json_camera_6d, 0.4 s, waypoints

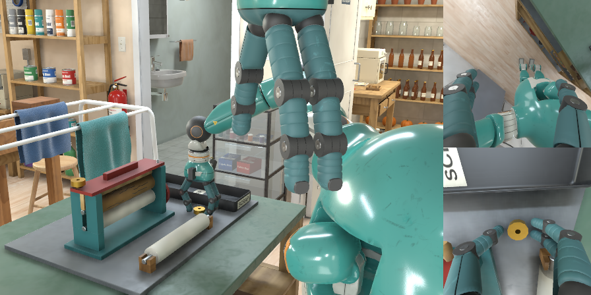R -65 175 1324, -2 96 27, 88 14 -46, 45, tips 0 -31 146, 12 31 147, -12 30 147. L 38 -6 361, -2 96 27, -27 -26 93, 126, tips 0 75 145, 12 -74 147, -12 -74 147. Base. Camera 1416, 1 -96 -27
{"right": {"position": [-0.065, 0.175, 1.324], "rotation": [0.480, -0.227, 0.848, 0.877, 0.143, -0.458], "gripper": 0.045, "thumb": [0.000, -0.031, 0.146], "index": [0.012, 0.031, 0.147], "middle": [-0.012, 0.030, 0.147]}, "left": {"position": [0.038, -0.006, 0.361], "rotation": [-0.963, 0.058, -0.264, -0.270, -0.263, 0.926], "gripper": 0.126, "thumb": [0.000, 0.075, 0.145], "index": [0.012, -0.074, 0.147], "middle": [-0.012, -0.074, 0.147]}, "base": [0.000, 0.000, 0.000]}

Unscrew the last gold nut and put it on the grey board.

{"right": {"position": [-0.082, 0.027, 1.267], "rotation": [0.797, -0.150, 0.586, 0.604, 0.222, -0.765], "gripper": 0.044, "thumb": [0.000, -0.031, 0.146], "index": [0.012, 0.030, 0.147], "middle": [-0.012, 0.030, 0.147]}, "left": {"position": [0.038, -0.006, 0.361], "rotation": [-0.963, 0.058, -0.264, -0.270, -0.263, 0.926], "gripper": 0.126, "thumb": [0.000, 0.075, 0.145], "index": [0.012, -0.074, 0.147], "middle": [-0.012, -0.074, 0.147]}, "base": [0.000, 0.000, 0.000]}
